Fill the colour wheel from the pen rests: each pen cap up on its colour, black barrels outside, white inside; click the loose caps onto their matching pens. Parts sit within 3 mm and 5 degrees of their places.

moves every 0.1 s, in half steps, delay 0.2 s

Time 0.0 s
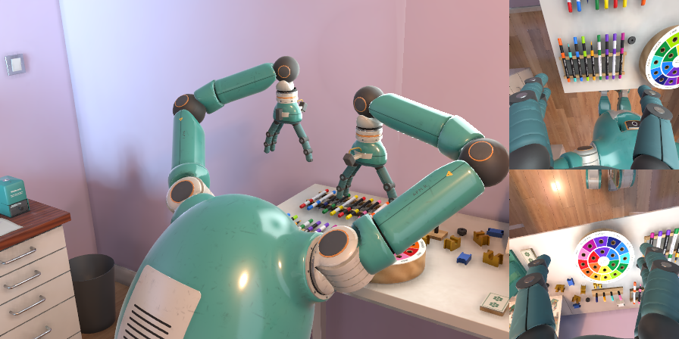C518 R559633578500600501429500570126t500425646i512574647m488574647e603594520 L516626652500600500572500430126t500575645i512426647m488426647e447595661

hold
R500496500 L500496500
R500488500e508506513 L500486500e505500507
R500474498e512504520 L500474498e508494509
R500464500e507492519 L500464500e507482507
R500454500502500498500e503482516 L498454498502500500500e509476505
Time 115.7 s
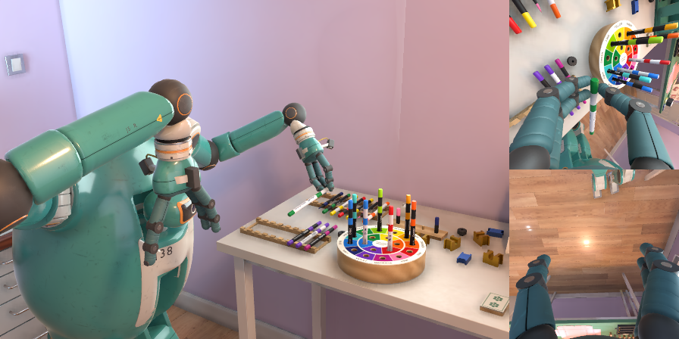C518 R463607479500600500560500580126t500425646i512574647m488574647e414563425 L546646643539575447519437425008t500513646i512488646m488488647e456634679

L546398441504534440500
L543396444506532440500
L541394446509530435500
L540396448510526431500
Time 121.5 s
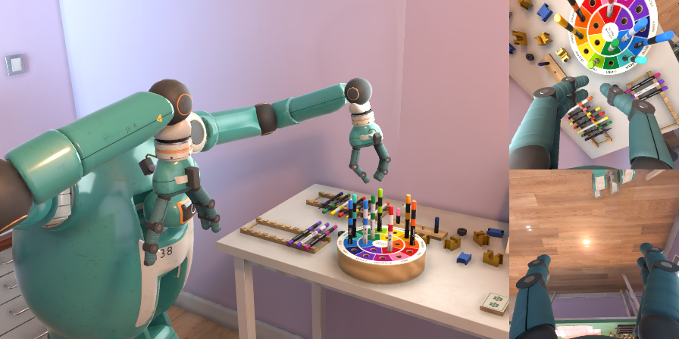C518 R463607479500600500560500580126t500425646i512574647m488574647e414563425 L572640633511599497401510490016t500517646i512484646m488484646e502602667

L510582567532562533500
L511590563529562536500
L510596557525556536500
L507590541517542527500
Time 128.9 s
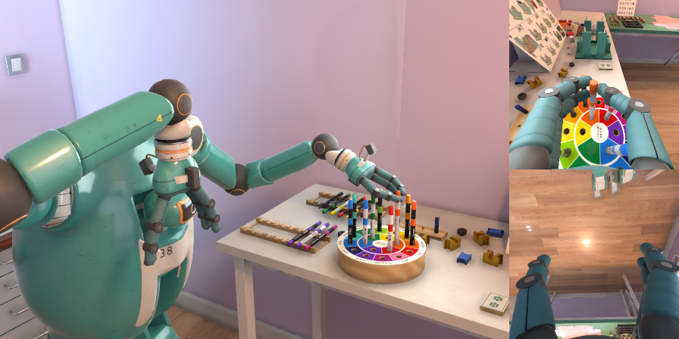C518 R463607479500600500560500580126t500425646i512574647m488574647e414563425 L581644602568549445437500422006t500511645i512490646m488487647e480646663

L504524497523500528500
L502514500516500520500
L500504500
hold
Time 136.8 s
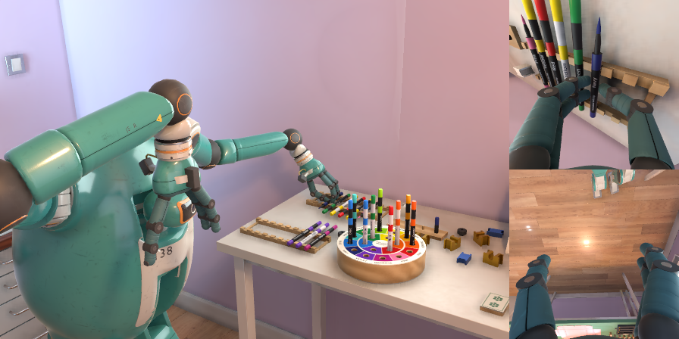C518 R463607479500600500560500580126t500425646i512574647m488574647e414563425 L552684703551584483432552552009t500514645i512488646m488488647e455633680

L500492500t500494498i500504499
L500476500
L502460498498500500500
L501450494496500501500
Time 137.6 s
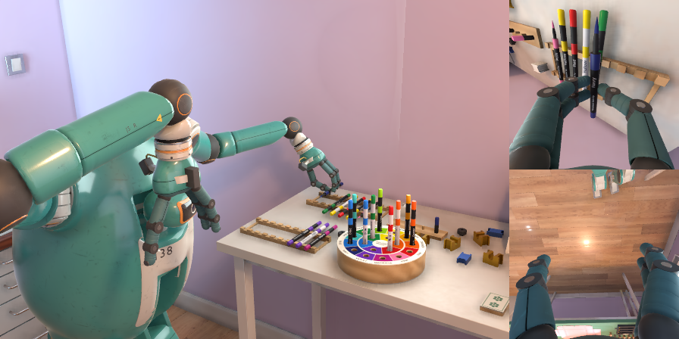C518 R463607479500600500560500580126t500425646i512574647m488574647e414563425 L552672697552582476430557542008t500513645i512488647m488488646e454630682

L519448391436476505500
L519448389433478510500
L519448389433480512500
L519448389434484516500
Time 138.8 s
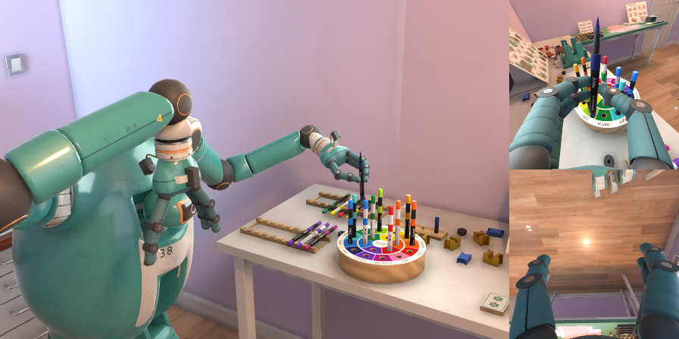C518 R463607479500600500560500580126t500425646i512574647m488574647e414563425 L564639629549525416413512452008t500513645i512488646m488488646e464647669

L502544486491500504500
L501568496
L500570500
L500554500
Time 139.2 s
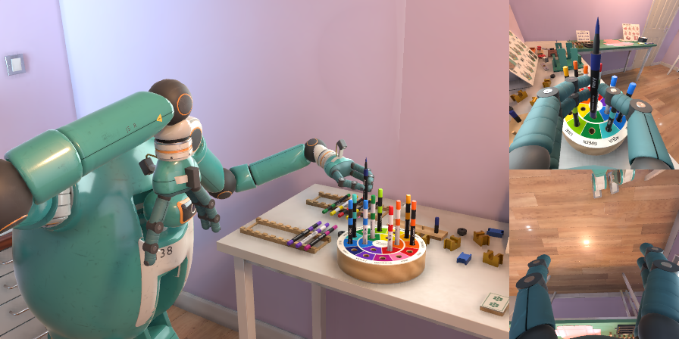C518 R463607479500600500560500580126t500425646i512574647m488574647e414563425 L565647623547517413412500452008t500513645i512488646m488488646e465653663

L500532500
hold
L500504500
hold
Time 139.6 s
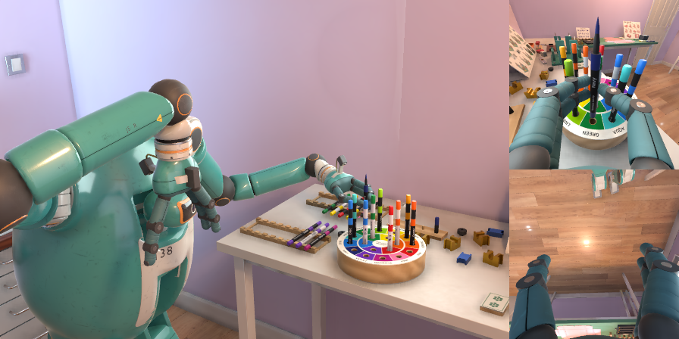C518 R463607479500600500560500580126t500425646i512574647m488574647e414563425 L565655623547517413412500452008t500513645i512488646m488488646e465656660

hold
L500508500502500502500
L500518498504500501500
L500522498504500501500
L500520498
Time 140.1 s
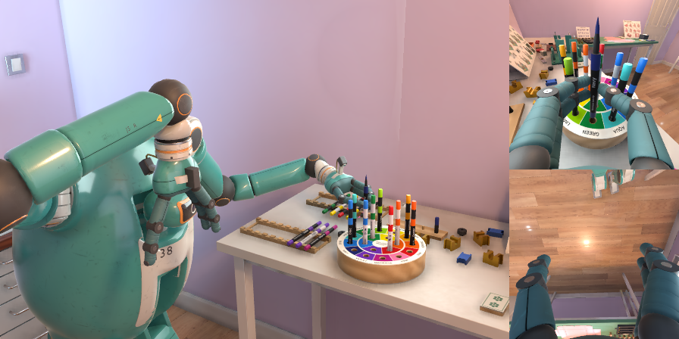C518 R463607479500600500560500580126t500425646i512574647m488574647e414563425 L565656623547518414412500452008t500513645i512488646m488488646e464656660

L500516500
L500512500
L500508500
hold
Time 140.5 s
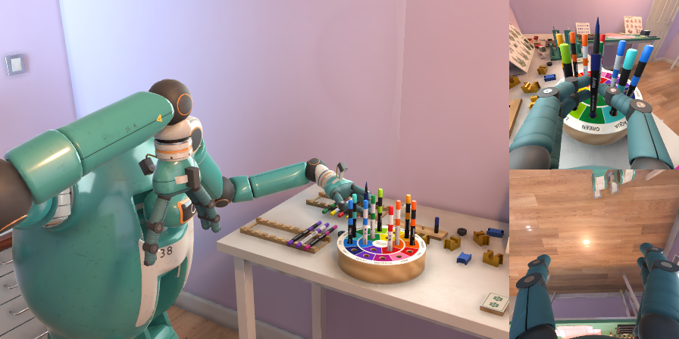C518 R463607479500600500560500580126t500425646i512574647m488574647e414563425 L565660622547520414412500452008t500513645i512488646m488488646e464657659

hold
hold
L502512498511500506500
L502526498524500512500
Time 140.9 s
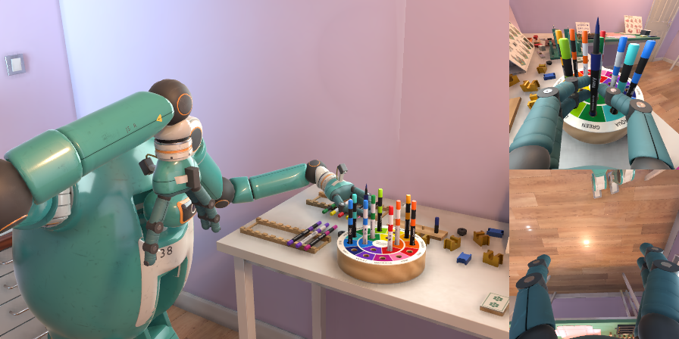C518 R463607479500600500560500580126t500425646i512574647m488574647e414563425 L565661622547520414412500452008t500513645i512488646m488488646e464657659

L502532498529500515500
L502532498525500514500
L502530498518500511500
L502524498514500508500
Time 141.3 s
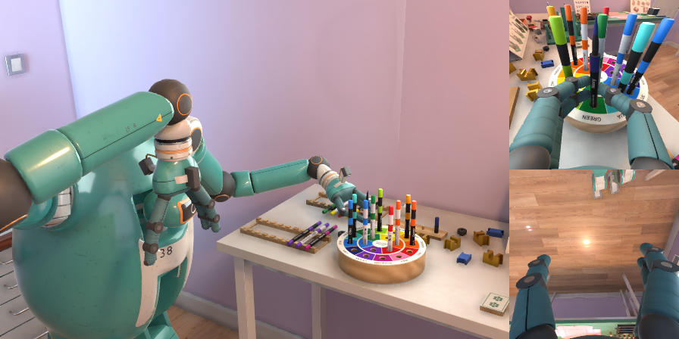C518 R463606479500600500560500580126t500425646i512574647m488574647e413563425 L565667622544539419412501452008t500513645i512488646m488488646e465652664

L502514498
hold
hold
L502502498t500496498i500503498m500503499
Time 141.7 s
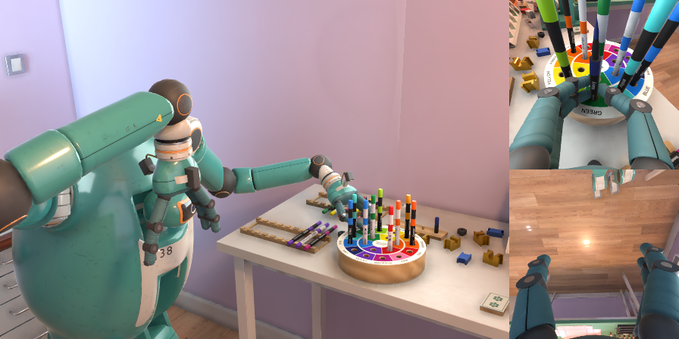C518 R463607479500600500560500580126t500425646i512574647m488574647e414563425 L565671622543546422412501453007t500513645i512489646m488488646e466651665

L502500498t500499500i500501500m500501500
L502496498t500501500i500499500m500499500
L502492498t500502500i500498500m500498500
L502478498t500503500i500497500m500497500
L500462500
L498438502t500501500i500498500
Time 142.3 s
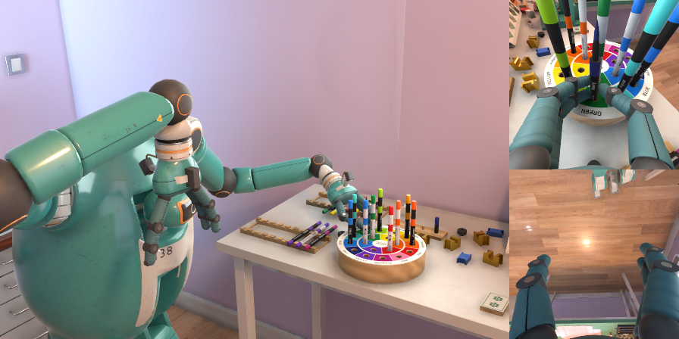C518 R463607479500600500560500580126t500425646i512574647m488574647e414563425 L565670622542546422412501453011t500515645i512487646m488487646e466650665

L500416500t500501500i500498500m500499500
L500394500m500499500
L502386500
L508408501500496500500
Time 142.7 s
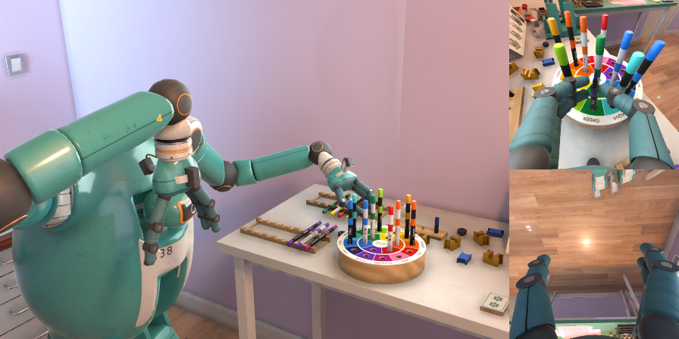C518 R463607479500600500560500580126t500425646i512574647m488574647e414563425 L565654622543546422412501452015t500517645i512485646m488485646e468644670

L519444503500490500500
L546474510500478502500
L576490517502464502500
L598512523502452502500
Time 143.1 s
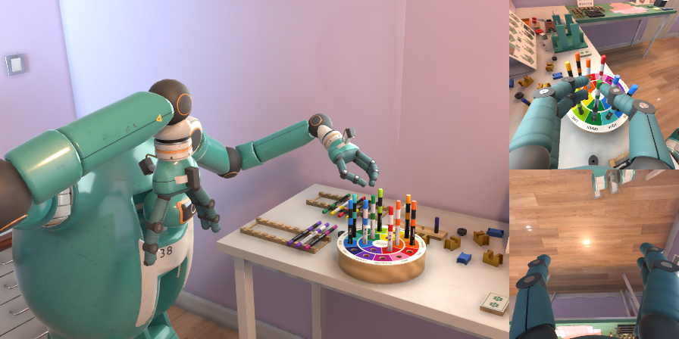C518 R463607479500600500560500580126t500425646i512574647m488574647e414563425 L568638622547546425415501448016t500517645i512484646m488484647e472637673

L607532532502442502500
L602550537500442500500
L590564537499444496500
L575586535499450494500
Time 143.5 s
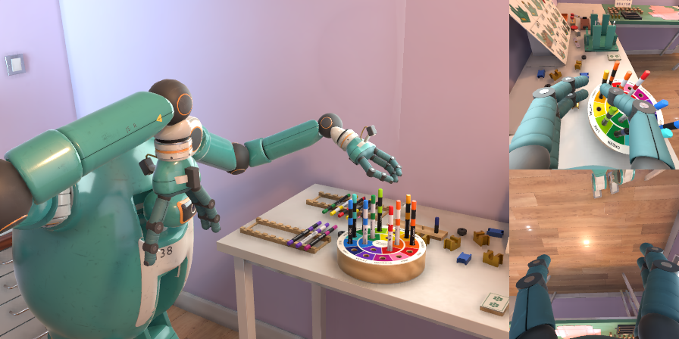C518 R463607479500600500560500580126t500425646i512574647m488574647e414563425 L590641628570548447439501421016t500517645i512484646m488484647e480636670

L560600532497456494500
L546598528497462494500
L534584522499468496500
L525562516499478496500
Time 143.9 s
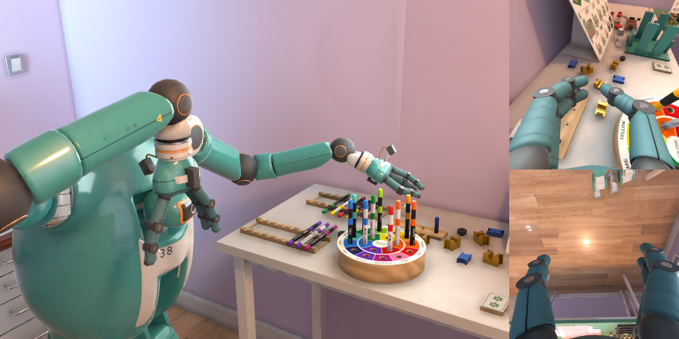C518 R463607479500600500560500580126t500425646i512574647m488574647e414563425 L604657635584545470466500406016t500517645i512484646m488484647e482643663

L516544509500486498500
L507524505500492498500
hold
hold
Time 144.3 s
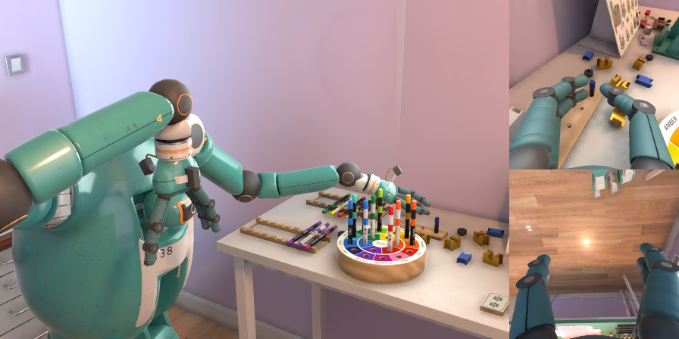C518 R463607479500600500560500580126t500425646i512574647m488574647e414563425 L611671640589543485483500401016t500517645i512484646m488484647e484652653

hold
L512522498
L522538498
L524536498
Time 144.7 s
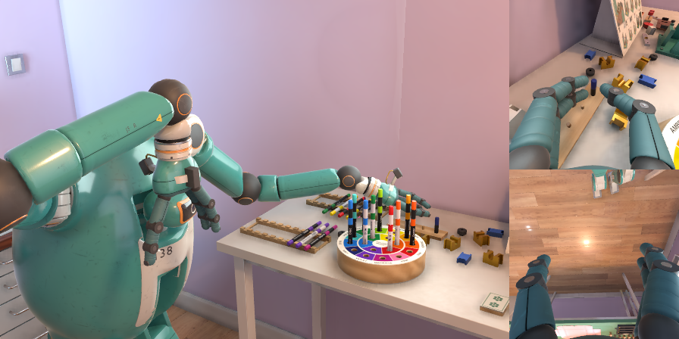C518 R463607479500600500560500580126t500425646i512574647m488574647e413563425 L611671640590542486484500401016t500517645i512484646m488484647e485653652

L520522497
L516514497
L514510498
L514506498
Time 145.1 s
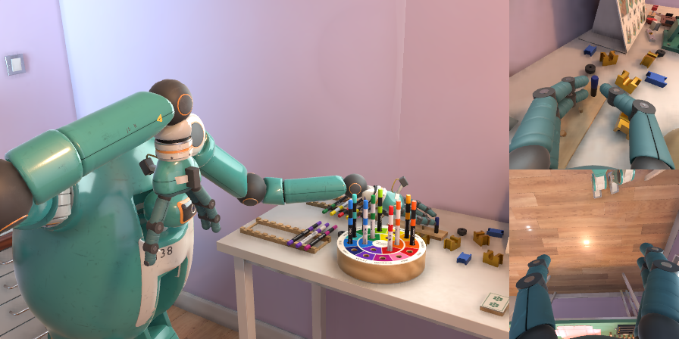C518 R463607479500600500560500580126t500425646i512574647m488574647e414563425 L616678639590542485484500401016t500517645i512484646m488484647e489652649

L510504498
hold
hold
L500500500
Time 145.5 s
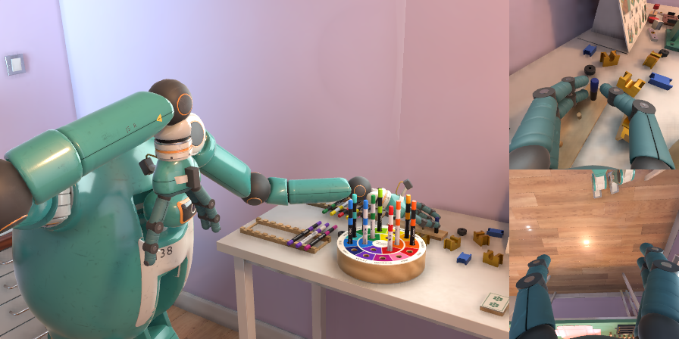C518 R463607479500600500560500580126t500425646i512574647m488574647e414563425 L618680639590542485484500401016t500517645i512484646m488484647e491651648

hold
Lt500496500i500503500m500504500
Li500504500m500505500
Lt500495500i500504500m500505500
Lt500495500i500504500m500505500
Lt500501500i500504500m500505500
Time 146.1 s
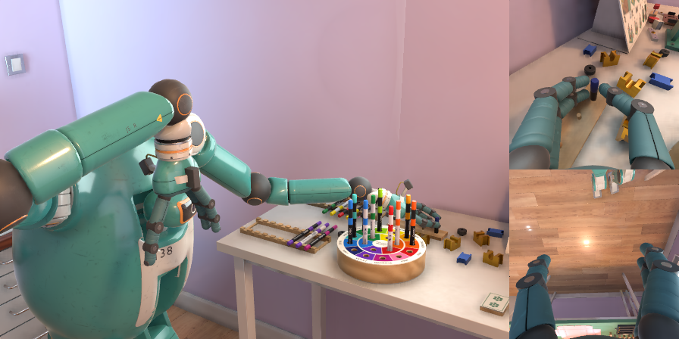C518 R463607479500600500560500580126t500425646i512574647m488574647e414563425 L618680639590542486484500401010t500514645i512487646m488487647e491651648

Lt500498499i500502499m500502499
Lt500495498i500502499m500503498
L500498500
L500494500t500494498i500503499m500503499
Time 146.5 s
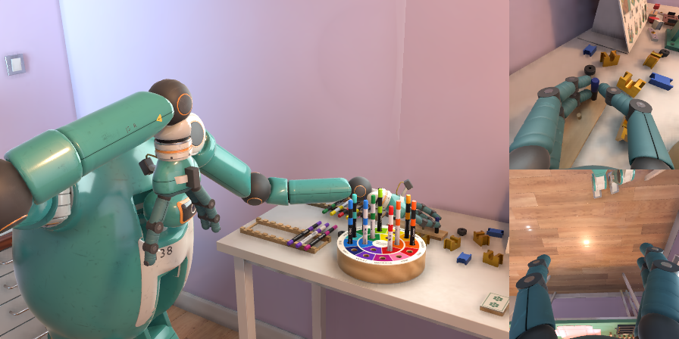C518 R463607479500600500560500580126t500425646i512574647m488574647e414563425 L618680639590542486484500401008t500514646i512488647m488489647e491651648

L500488502m500504499
L500484502
L500478500
L500474498
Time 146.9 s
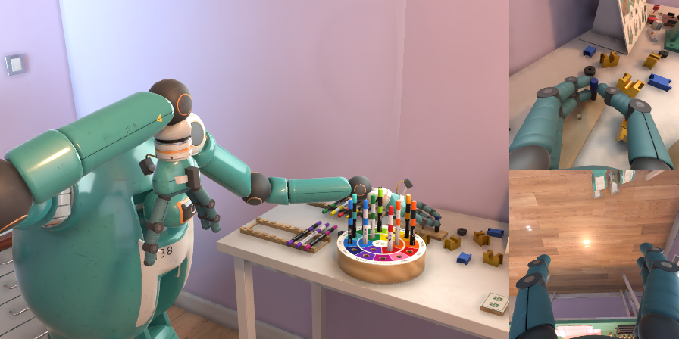C518 R463607479500600500560500580126t500425646i512574647m488574647e414563425 L618678639590542486484500401007t500512645i512488647m488489647e491651648

L500482500
L500494500
hold
hold
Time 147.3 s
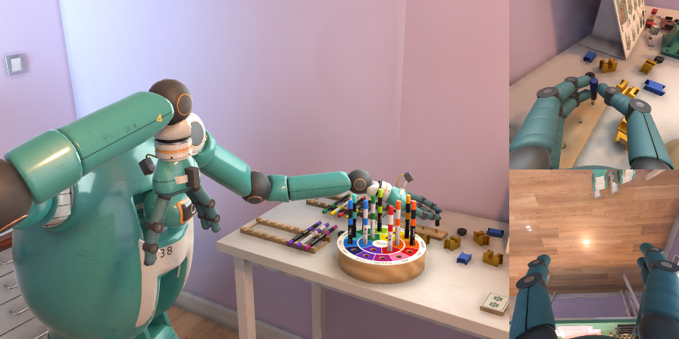C518 R463607479500600500560500580126t500425646i512574647m488574647e414563425 L618674639590542486484500401007t500512645i512488647m488489647e491650649

L496486499500502502500
L491470497500504502500
L477454496502510502500
L462444492503518504500e477470553
L447426485503528504500
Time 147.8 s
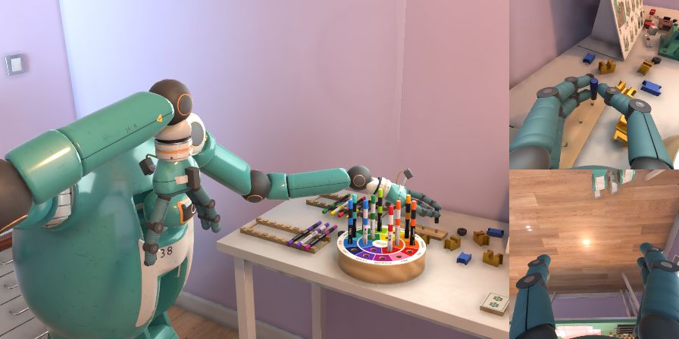C518 R463607479500600500560500580126t500425646i512574647m488574647e414563425 L617670638589543484482500402007t500512645i512488647m488489647e489649652

L433414479503534504500
L427410478503538506500
L425410479503540506500
L419418476500542502500
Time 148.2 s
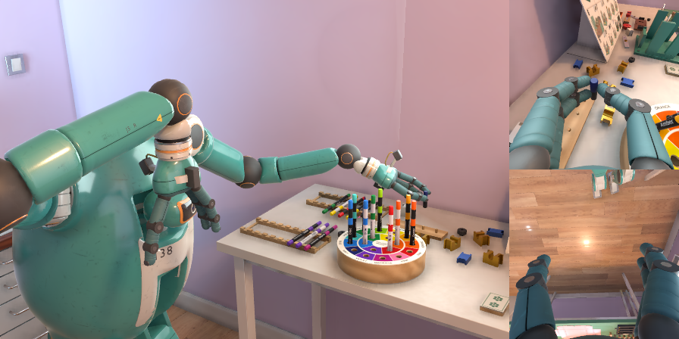C518 R463607479500600500560500580126t500425646i512574647m488574647e413563425 L606656635584545470465502406007t500512645i512488647m488489647e484642663

L412430475500546502500
L408446474500550500500
L406464472500550498500
L412486475498548498500
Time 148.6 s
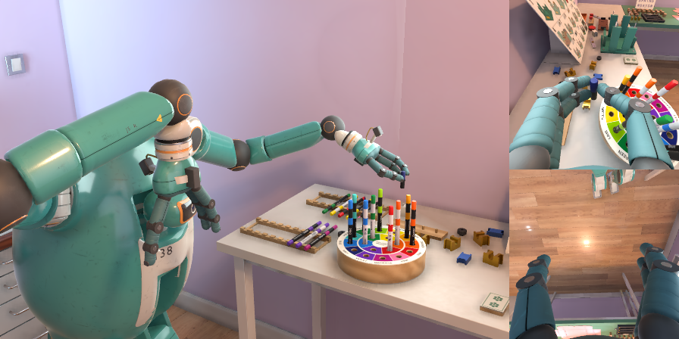C518 R463607479500600500560500580126t500425646i512574647m488574647e413563425 L586637629568548444435502424007t500512645i512488647m488489647e475632675

L423502479496542499500
L449512485498528498500
L472518491498516498500
L487520496
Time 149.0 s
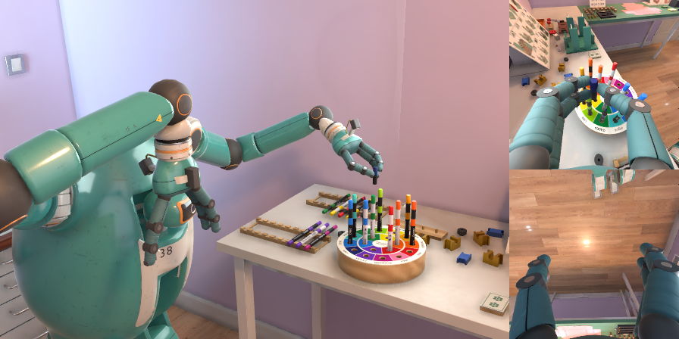C518 R463607479500600500560500580126t500425646i512574647m488574647e413563425 L567635624547547425415502448007t500512645i512488647m488489647e470635675

L494522499498504500500
hold
L500504500500502500500
hold
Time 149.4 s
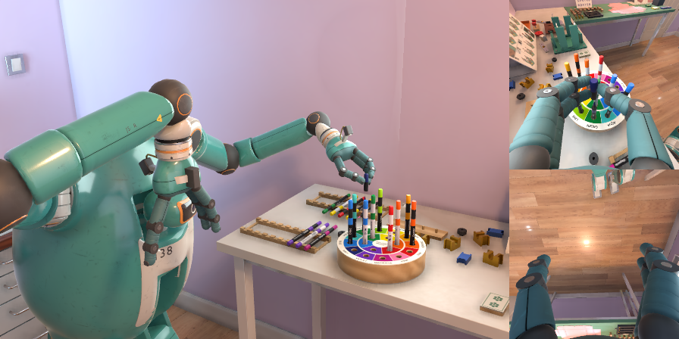C518 R463607479500600500560500580126t500425646i512574647m488574647e414563425 L564639623543546422412502452007t500512645i512488647m488489647e469637674

hold
L498508500
L498516500
L498522500
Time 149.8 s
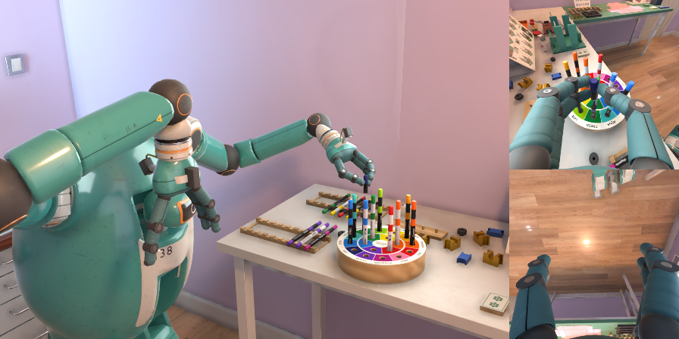C518 R463607479500600500560500580126t500425646i512574647m488574647e413563425 L564639623543546422412502453007t500512645i512488647m488489647e469637674

L500524500
L500530500
L500530500
L500524500
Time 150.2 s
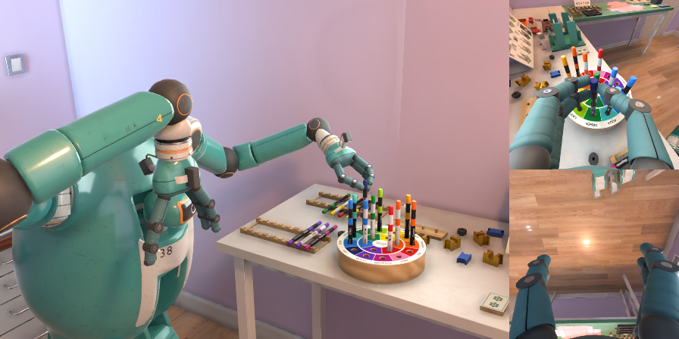C518 R463607479500600500560500580126t500425646i512574647m488574647e413563425 L564644623543546422412502453007t500512645i512488647m488489647e468640673

L500518500
hold
hold
hold
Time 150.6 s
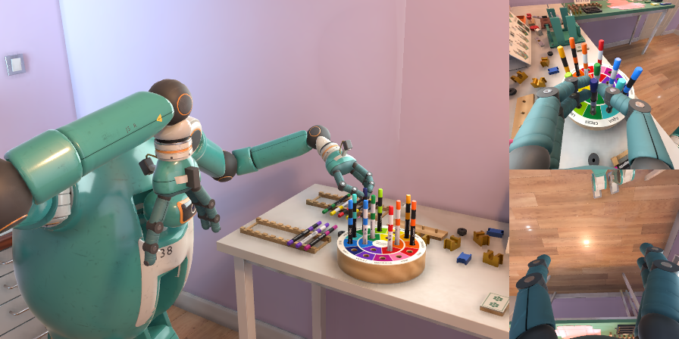C518 R463607479500600500560500580126t500425646i512574647m488574647e413563425 L564649623543546422412502453007t500512645i512488647m488489647e467642672

L502500498t500491497i500507497m500507497
L503502495t500486494i500512495m500512495
L503504495t500483492i500515494m500515494
L501506496m500515493
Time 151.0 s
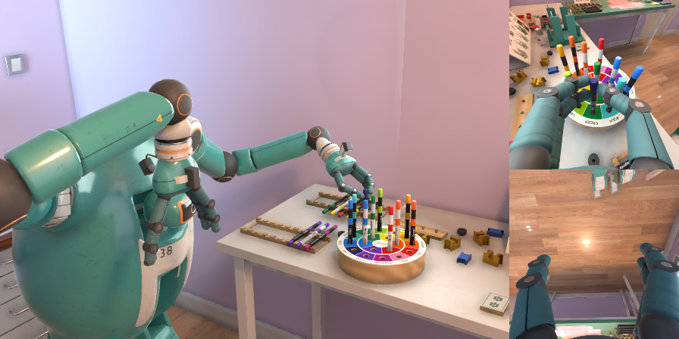C518 R463607479500600500560500580126t500425646i512574647m488574647e413563425 L564649622543546422412503453006t500512645i512488646m488489647e467641672

L501512496t500483491
L501518496m500514494
L502520498
L500522498502500502500
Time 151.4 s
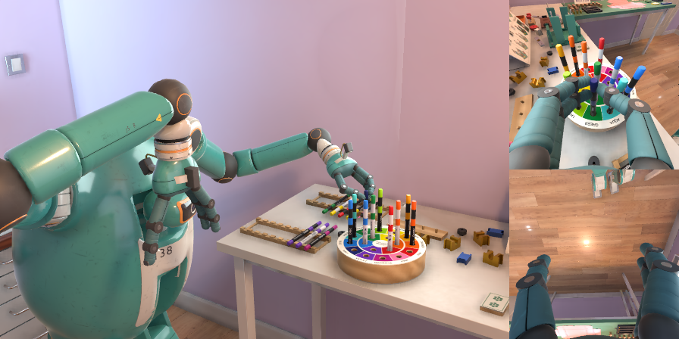C518 R463607479500600500560500580126t500425646i512574647m488574647e413563425 L565650622544545422412503453004t500511645i512489646m488490646e467642671

hold
L500518500
L500508500
L498498502
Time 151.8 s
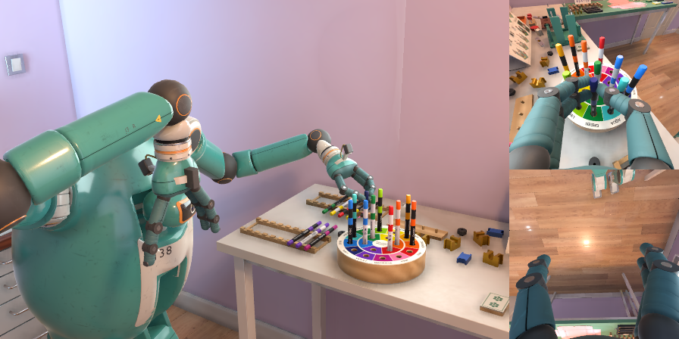C518 R463607479500600500560500580126t500425646i512574647m488574647e414563425 L565650622544545422412504452004t500511645i512489646m488490646e467642671

L497486505500500502500
L497474505
L497476505
hold
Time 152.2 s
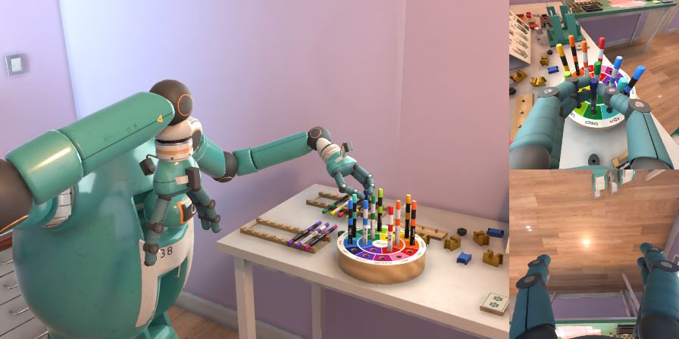C518 R463607479500600500560500580126t500425646i512574647m488574647e414563425 L564647622543546423412503452005t500511645i512489646m488490646e467641672

L500500500
hold
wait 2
L500510500
L500518500
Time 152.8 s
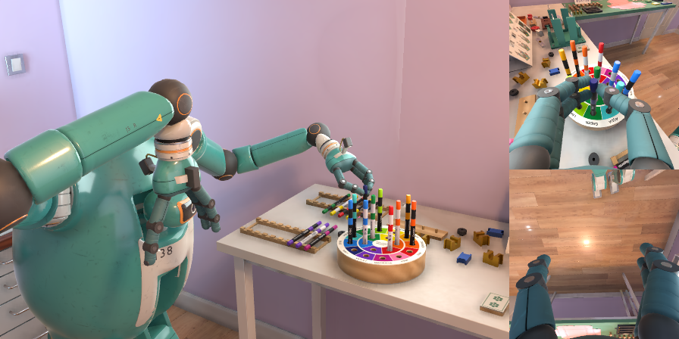C518 R463606479500600500560500580126t500425646i512574647m488574647e413563425 L564646623543546423412503453004t500511645i512489646m488490646e467640673

L500518500
L500512500
hold
hold
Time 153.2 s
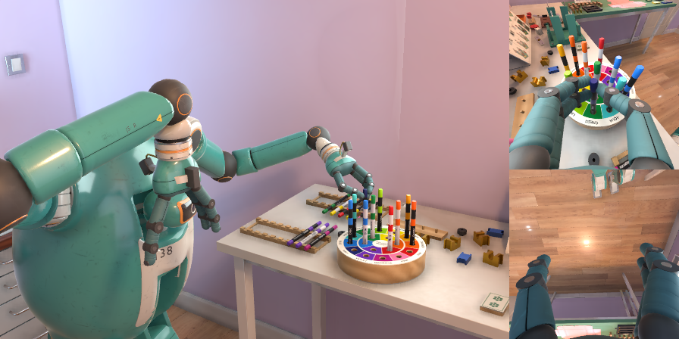C518 R463607479500600500560500580126t500425646i512574647m488574647e413563425 L564649623543546423412503453004t500511645i512489646m488490646e467642672

hold
Lt500492497i500508497m500507498
L500498500t500499500i500501500m500501500
Lt500501500i500499500m500499500
Lt500502500i500497500m500497500
Lt500503499i500496499m500496499
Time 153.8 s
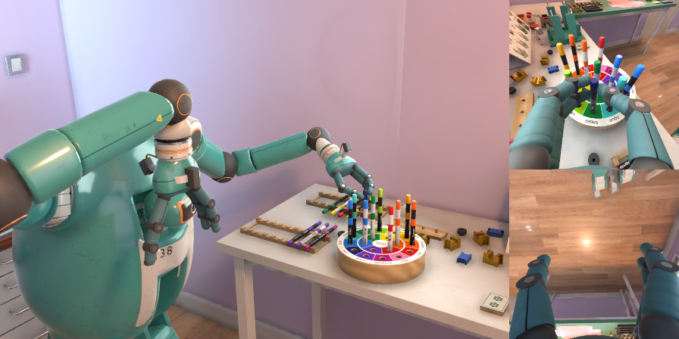C518 R463607479500600500560500580126t500425646i512574647m488574647e413563425 L564649623543546423412503453008t500513646i512487647m488489647e467642672

hold
Li500499500m500497500
Lt500496501i500504501m500504501
Lt500497501m500504501
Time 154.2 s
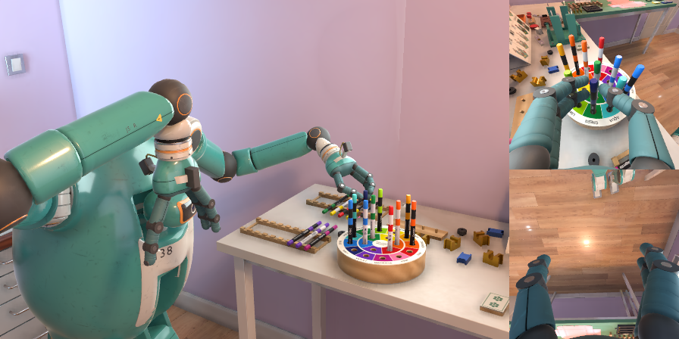C518 R463607479500600500560500580126t500425646i512574647m488574647e413563425 L564649623543546423412503453014t500516645i512484646m488486646e467642672

Lt500496500i500505500m500505500
Lt500499500i500502500m500506500
Li500501499m500503499
Lt500496498i500504498
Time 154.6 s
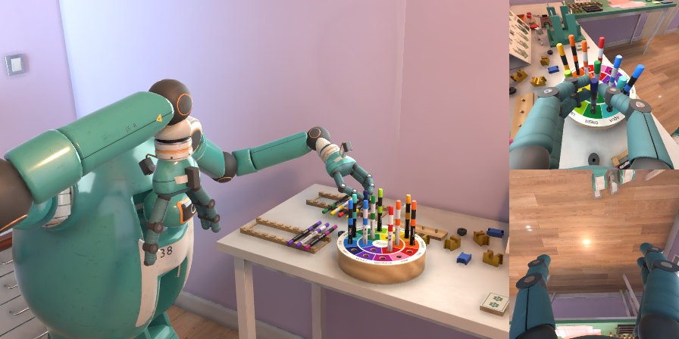C518 R463607479500600500560500580126t500425646i512574647m488574647e413563425 L564649623543546423412503453008t500513646i512487647m488489647e467642672

Lt500494498i500505498m500503498
hold
L500492500
L500478500
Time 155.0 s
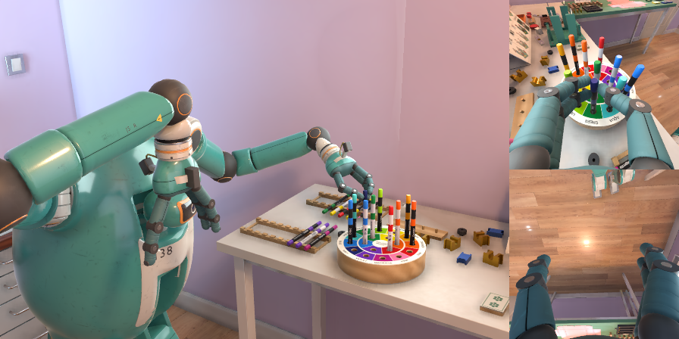C518 R463607479500600500560500580126t500425646i512574647m488574647e413563425 L564649623543546423412503453007t500513646i512488647m488490647e467642672

L500456500
L500432500
L500408498500502500500
L497390494500506500500
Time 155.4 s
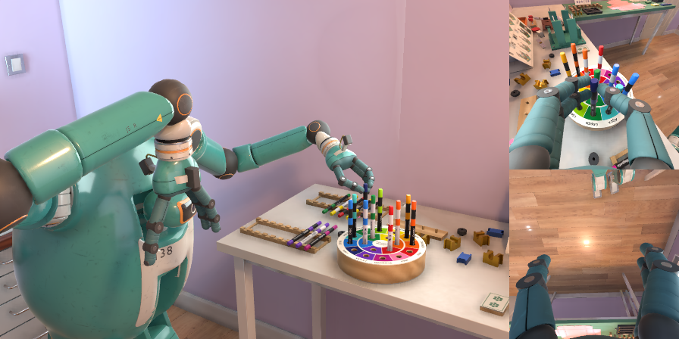C518 R463607479500600500560500580126t500425646i512574647m488574647e414563425 L564642623543546423412503452007t500513646i512488647m488490647e468640673

L496378489500510500500
L495374483500516502500
L494390479500520502500
L492422475500522502500
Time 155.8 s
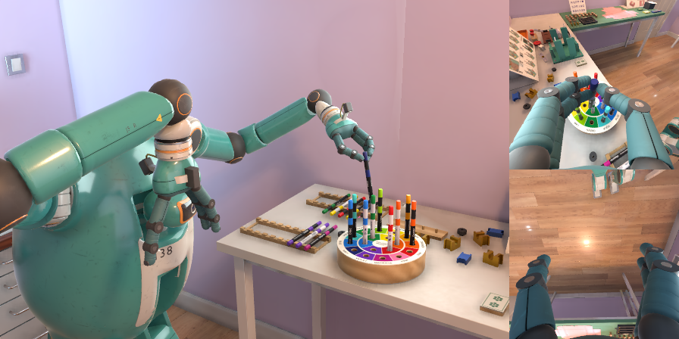C518 R463607479500600500560500580126t500425646i512574647m488574647e413563425 L563615620537547420409502459005t500512646i512488647m488491646e477624677

L490456465500530502500
L485480450498544502500
L481494438496554501500
L480502432496558501500
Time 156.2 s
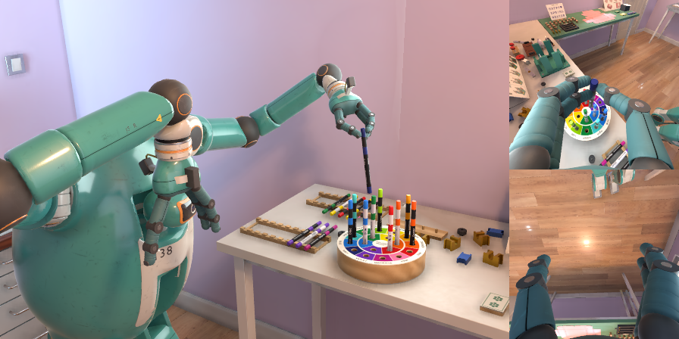C518 R463607479500600500560500580126t500425646i512574647m488574647e414563425 L560603612516547413402501482005t500512646i512488647m488491646e488615674

L483510440494552501500
L489524459494536501500
L492552477496522501500
L496590487498514500500
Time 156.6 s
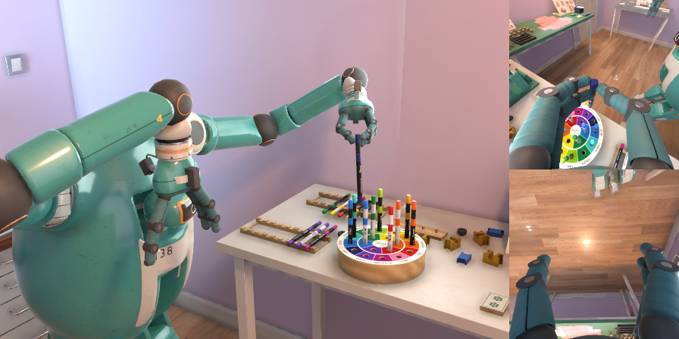C518 R463607479500600500560500580126t500425646i512574647m488574647e414563425 L556606600484544412402500518005t500512646i512488647m488491646e500614666

L498610488498510500500e488550492
L498602490500506500500e488544492
L497578494500504500500e492534491
L497552494500504500500
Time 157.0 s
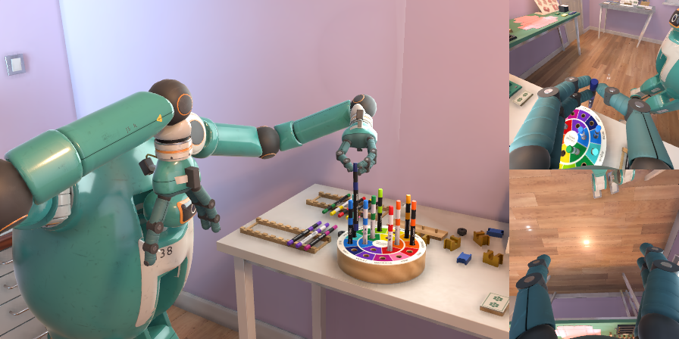C518 R463607479500600500560500580126t500425646i512574647m488574647e414563425 L555626598476543413404500526005t500512646i512488647m488491646e499624663

L499536496
hold
L500504500500500500500
hold
